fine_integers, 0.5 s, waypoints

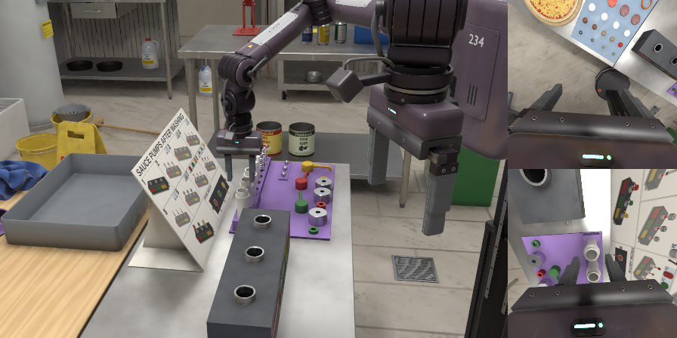R 444 -411 962, 0 0 -100, 90 -43 0, 47. L 457 342 1297, 0 0 -100, 0 -100 0, 110. Base. Camera 774 817 1601, -26 -86 -44, -96 29 -2
44401,-41129,96196,-26530,-16799,69,4674,45657,34217,129702,31415,-4,-28,11000,0,0,0

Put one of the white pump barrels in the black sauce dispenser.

44049,-41302,92281,-26599,-16680,75,4674,45661,34244,129692,31406,-5,-41,11000,7,12,3
